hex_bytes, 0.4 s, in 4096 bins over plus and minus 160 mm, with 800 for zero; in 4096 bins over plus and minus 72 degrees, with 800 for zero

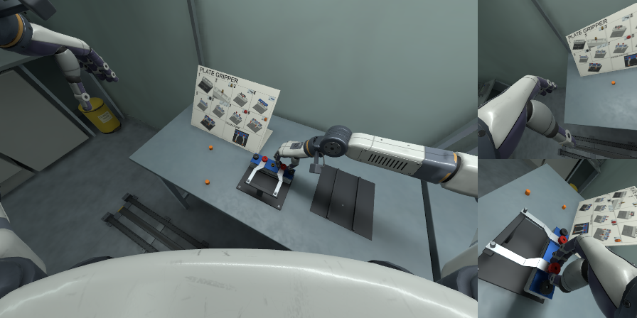R 179 535 344, 0 100 0, -85 0 52, 16, tips 14 30 124, 24 61 126, 6 62 125, -10 43 55, -22 42 51. L -331 215 354, 0 100 0, -1 0 -100, 96, tips 15 12 123, 21 -106 124, 4 -106 125, -13 -107 122, -28 -104 102. Camera 628, 0 82 58, 100 0 0

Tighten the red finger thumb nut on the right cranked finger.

8018137F27F6808833FC7800800800800800800800800800800800800800800800800800800800800800000800800800800800800800800800800800800800800800
